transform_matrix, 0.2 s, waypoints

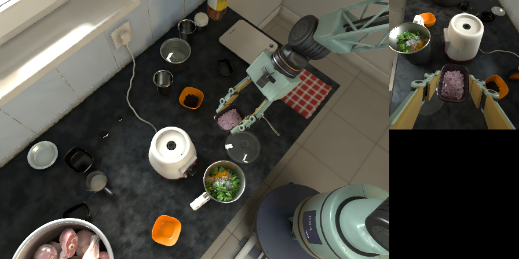R 492 -347 161, 48 26 -83, 52 -86 3, 72. Base. Camera 654 7 966, -5 -36 -93, -100 3 4
matrix: 0.706 0.517 0.483 0.492 0.446 -0.856 0.264 -0.347 0.550 0.029 -0.835 0.161; gripper: 0.072
base: 0.000 0.000 0.000

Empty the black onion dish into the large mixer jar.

matrix: 0.691 0.598 0.406 0.490 0.531 -0.801 0.276 -0.297 0.490 0.025 -0.871 0.196; gripper: 0.068
